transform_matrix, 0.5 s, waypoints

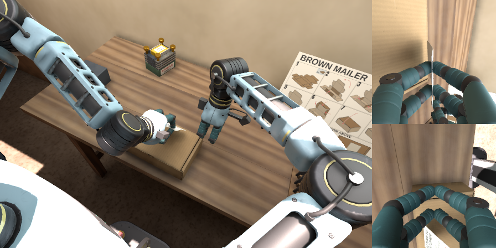R 461 -150 988, -17 1 -99, -98 4 17, 0, tips 19 -5 130, 19 8 130, -19 6 130, -19 -6 130. L 418 -28 1021, 71 -5 -71, 71 -3 71, 0, tips 18 3 131, 19 -8 131, -19 -7 131, -19 3 131. Base. Camera 112 -210 1512, 55 22 -81, 43 -90 5
right matrix: -0.036 -0.985 -0.170 0.461 -0.999 0.036 0.007 -0.150 -0.001 0.170 -0.985 0.988; gripper: 0.000; thumb: 0.019 -0.005 0.130; index: 0.019 0.008 0.130; middle: -0.019 0.006 0.130; ring: -0.019 -0.006 0.130
left matrix: 0.052 0.707 0.705 0.418 0.999 -0.026 -0.047 -0.028 -0.014 0.707 -0.707 1.021; gripper: 0.000; thumb: 0.018 0.003 0.131; index: 0.019 -0.008 0.131; middle: -0.019 -0.007 0.131; ring: -0.019 0.003 0.131
base: 0.000 0.000 0.000

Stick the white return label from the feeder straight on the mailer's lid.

right matrix: -0.036 -0.985 -0.170 0.461 -0.999 0.036 0.006 -0.150 0.001 0.170 -0.985 0.988; gripper: 0.001; thumb: 0.019 -0.004 0.129; index: 0.019 0.005 0.129; middle: -0.019 0.003 0.129; ring: -0.019 -0.003 0.129
left matrix: 0.043 0.706 0.707 0.421 0.999 -0.029 -0.032 -0.029 -0.002 0.708 -0.706 1.005; thumb: 0.017 -0.011 0.123; index: 0.020 0.015 0.117; middle: -0.018 0.015 0.117; ring: -0.018 -0.019 0.117
